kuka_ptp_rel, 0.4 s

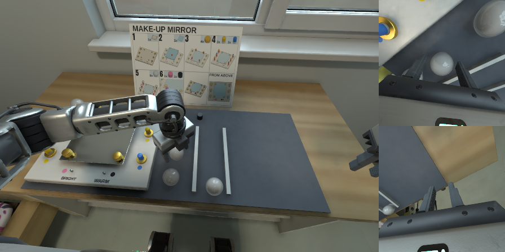R joints 96 94 -103 126 86 -85 50, 301 -384 156, 0 0 -100, -30 -95 0, 30. L joints 56 27 -80 104 -120 91 -63, 375 70 35, -1 0 -100, 69 -73 -1, 68. Torso joints 403. Base. Head 5 52. Camera 115 6 509, 61 5 -79, 8 -100 0

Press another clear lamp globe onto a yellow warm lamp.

L: PTP_REL {A1 -0.05, A2 0.00, A3 -0.03, A4 -0.04, A5 -0.05, A6 -0.06, A7 -0.03}
L: GRIP(27.6)
